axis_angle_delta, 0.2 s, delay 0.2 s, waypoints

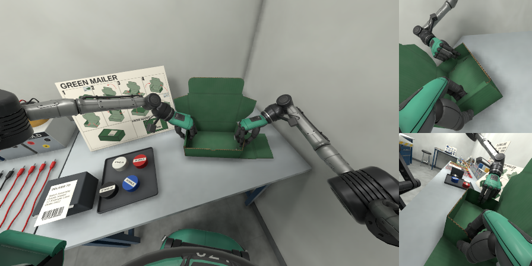R 503 -117 42, -30 17 -94, -10 97 21, 0, tips 20 38 123, 22 52 126, 5 46 121, -10 40 60, -17 33 72. L 507 127 43, 7 -6 -100, -9 99 -6, 5, tips 17 -36 124, 23 -56 124, 6 -56 124, -10 -44 56, -22 -42 51. Base. Head 8 42. Camera 127 12 509, 66 10 -75, 14 -99 -1

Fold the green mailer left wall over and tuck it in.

right position: -0.1 -0.1 -1.1; rotation: -0.33 0.94 -0.07 2.3; thumb: 0.1 3.3 -1.8; index: -0.5 -2.2 -1.0; middle: 0.0 -1.1 -0.7; ring: 0.0 0.0 0.0; little: -0.1 0.1 0.2
left position: 0.1 0.0 0.3; rotation: -0.99 -0.12 0.09 2.6; gripper: 0.0; thumb: -0.1 -0.9 -0.3; index: 0.0 0.2 -0.1; middle: 0.0 0.4 -0.2; ring: 0.1 0.2 0.1; little: 0.1 0.0 0.0
base: 0.0 0.0 0.0
head: -0.2 -0.1
